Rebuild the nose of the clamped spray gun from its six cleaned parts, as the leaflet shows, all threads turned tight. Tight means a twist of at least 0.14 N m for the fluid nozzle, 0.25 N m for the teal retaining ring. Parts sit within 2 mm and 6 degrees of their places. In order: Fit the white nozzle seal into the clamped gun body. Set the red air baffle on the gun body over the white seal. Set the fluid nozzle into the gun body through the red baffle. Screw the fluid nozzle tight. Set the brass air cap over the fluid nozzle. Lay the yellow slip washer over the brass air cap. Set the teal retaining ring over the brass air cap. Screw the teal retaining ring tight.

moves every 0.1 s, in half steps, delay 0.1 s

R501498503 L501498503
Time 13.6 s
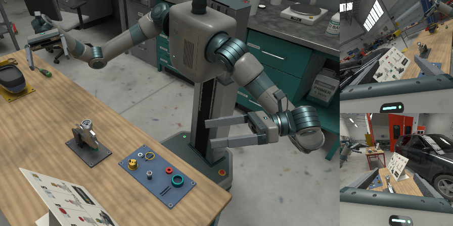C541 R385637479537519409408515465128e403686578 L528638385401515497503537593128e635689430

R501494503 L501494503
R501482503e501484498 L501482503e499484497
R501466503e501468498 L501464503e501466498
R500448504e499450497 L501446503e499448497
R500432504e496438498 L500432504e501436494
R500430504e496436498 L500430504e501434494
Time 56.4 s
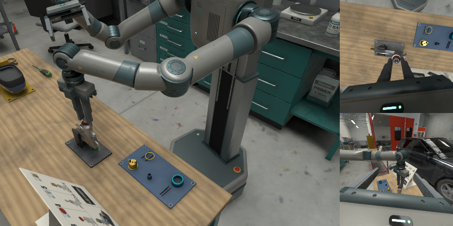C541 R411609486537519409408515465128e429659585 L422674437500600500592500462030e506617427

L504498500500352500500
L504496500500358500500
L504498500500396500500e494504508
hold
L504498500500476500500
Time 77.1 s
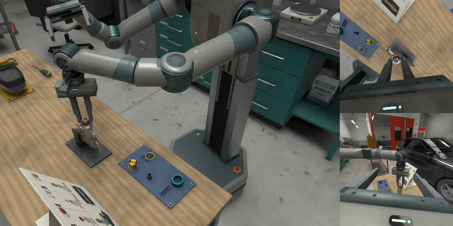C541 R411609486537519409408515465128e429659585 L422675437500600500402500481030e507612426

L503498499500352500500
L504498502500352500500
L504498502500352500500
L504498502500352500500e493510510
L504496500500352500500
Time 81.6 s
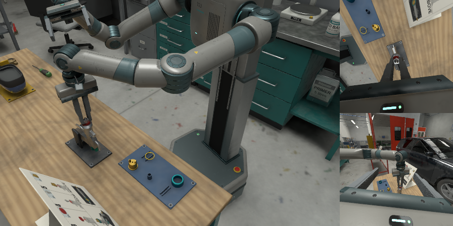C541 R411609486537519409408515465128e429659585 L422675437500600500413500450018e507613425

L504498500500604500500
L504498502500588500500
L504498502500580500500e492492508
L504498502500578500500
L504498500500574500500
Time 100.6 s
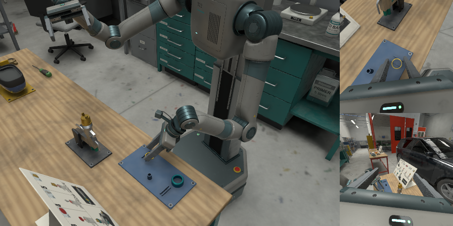C541 R411609486537519409408515465128e429659584 L479718433443582506510500599052e583707461

L502504501
hold
L502500501500500500497
hold
L502498501500500500497
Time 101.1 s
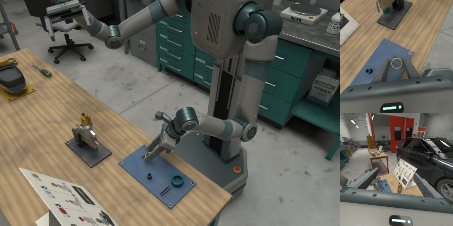C541 R411609486537519409408515465128e429659584 L479720433443582506510500599049e583707462

hold
L500498500500500500497
hold
L502498501500500500497
L502498501
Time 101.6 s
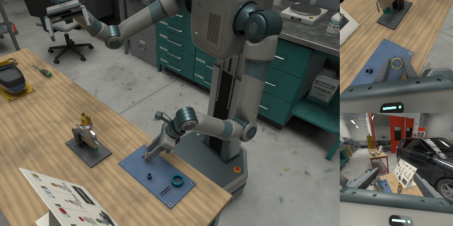C541 R411609486537519409408515465128e429659584 L479720433443582506510500599040e583707462

L502498501500500500497
hold
L503498499500500500497
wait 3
L502486501
L499470502
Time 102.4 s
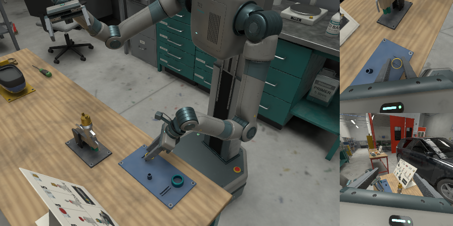C541 R411609486537519409408515465128e429659584 L479720433443582506510500599038e583707462

L490440502
L479414504499502502500
L458392506500504500500e412470452
L438380506500506500500e387458444
L421378507500506500500e369446445
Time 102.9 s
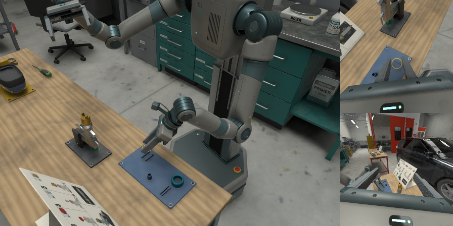C541 R411609486537519409408515465128e429659584 L475706434443582507511500599038e576705458

L409380508500506500500e362438452
L401384511500506500500e360430460
L397388511500506500500
L392392512500506500500
L388396512499506502500
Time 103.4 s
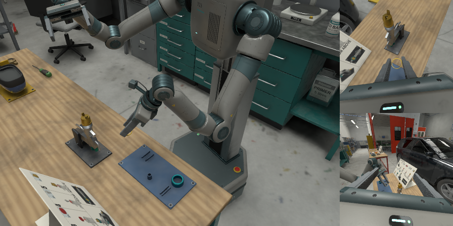C541 R411609486537519409408515465128e429659584 L456683435444582509515500599038e550693448

L383400512499506502500
L381408513499506502500
L381416511499506502500
L386430511499506502500e411412494
L405456508
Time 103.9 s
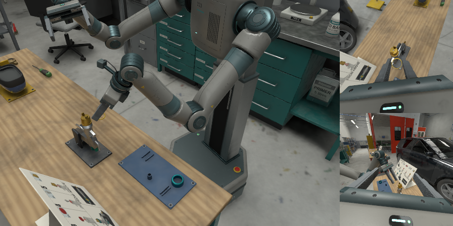C541 R411609486537519409408515465128e429659584 L432665437444582512520500598038e525675446

L428482505499502502500
L456506505
L478516501
L494516499
hold
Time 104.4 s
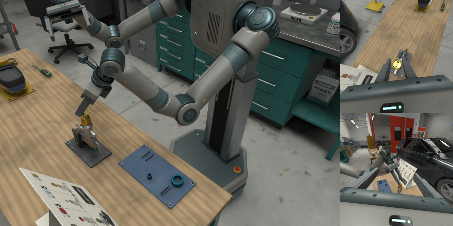C541 R411609486537519409408515465128e429659584 L420663438444582512521500598038e516667446

hold
hold
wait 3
L505498498
hold
hold
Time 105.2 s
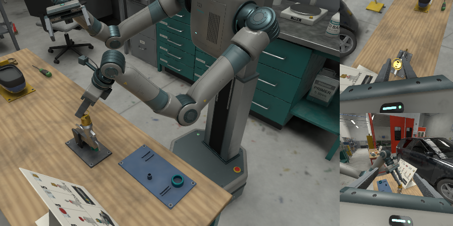C541 R411609486537519409408515465128e429659585 L420664438444582512521500598038e517668446

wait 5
L504506500
L504516500
L504526500
L503532499
L503536499
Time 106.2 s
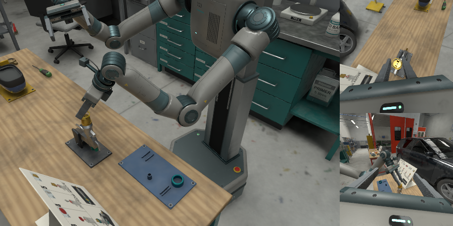C541 R411609486537519409408515465128e429659585 L420667438444582512521500598038e518669447

L503536499
L504530500
L504522500
L504512500
hold
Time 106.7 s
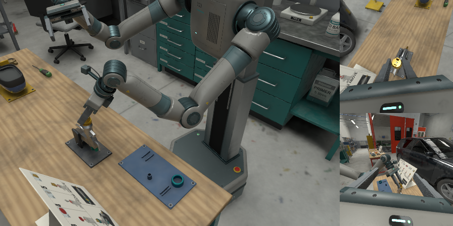C541 R411609486537519409408515465128e429659585 L420673438444582512521500598038e521673448

hold
hold
hold
L502498501500500500512
hold
hold
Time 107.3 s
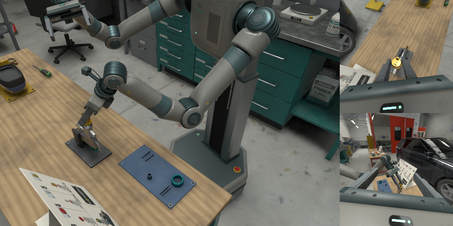C541 R411609486537519409408515465128e429659585 L420674438444582512521500598040e521673448

hold
L503492499
L503480499
L504466500500502500500
L504456500
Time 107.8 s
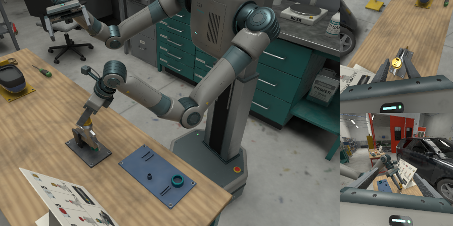C541 R411609486537519409408515465128e429659585 L420673438444582512521500598050e520673448

L518462495499506497500e492476479
L538478488498514495500e506482467
L565498476498524490500
L591514466496534485500
L610528459495542482511e557498425
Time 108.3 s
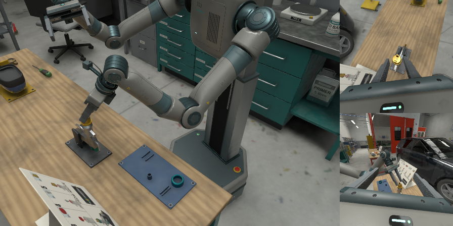C541 R411609486537519409408515465128e429659584 L426668436448584515529501596050e520669444

L620536456491546481500e579490399
L624540456491548481500e600476378
L625542454489550480500e612462370
L626544453488550482500e617452372
L626548453488550482500e618442379
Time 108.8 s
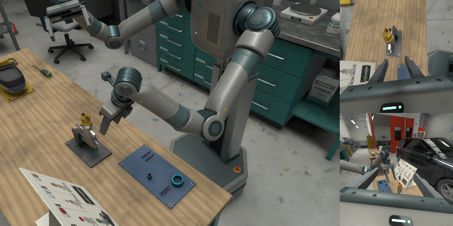C541 R411609486537519409408515465128e429659585 L448676428465591523557501582061e536667425

L626550453488548484500e619434388
L624550452486548483500e617426398
L622552451485548485500e612418409
L622554451484548486500e604428428
L619556452483548488500e594450450
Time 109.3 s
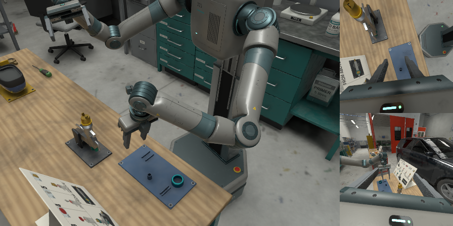C541 R411609486537519409408515465128e429659584 L472686418483596522581501559061e560655403

L618558451483548488500
L615560452482550490500
L612562453480550491500
L608566453479548493500
L603572456478548495500
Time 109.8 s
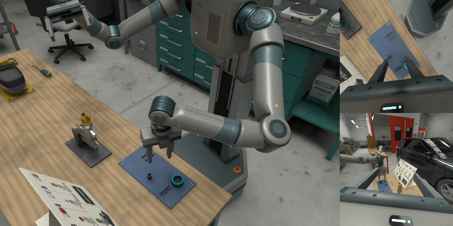C541 R411609486537519409408515465128e429659584 L495698409495599513596501529061e579649396

L589576461480546496500
L571576468482540496500
L546566479486530498500
L525552489492520499500
L511534496496510500500
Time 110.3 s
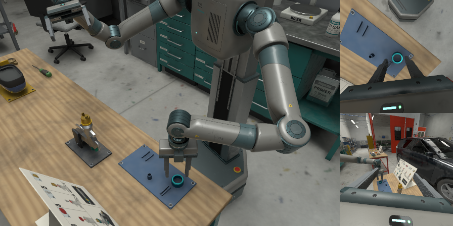C541 R411609486537520409408515465128e429659584 L509712402500600501600500501061e594649396

hold
hold
hold
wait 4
L498498504
hold
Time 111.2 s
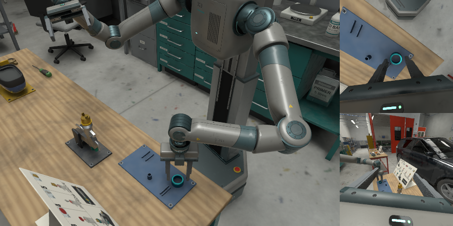C541 R411609486537519409408515465128e429659584 L510716401500600500600500498061e595650396

hold
hold
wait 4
L501504503
L501512503
L503522503
